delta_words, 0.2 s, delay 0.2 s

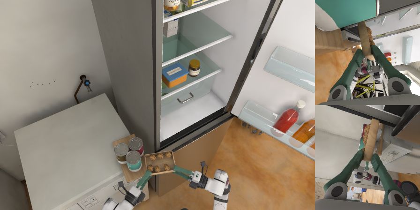R 98 1061 404, -91 0 42, 0 100 0, 21. L -43 1062 379, 55 -1 83, 0 -100 -1, 21. Camera 1145, 0 79 61, 100 0 0

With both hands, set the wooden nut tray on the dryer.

R right 11 down 9 away 17 ccw 4 close 21 L right 15 down 10 away 7 tipaway 0 close 20
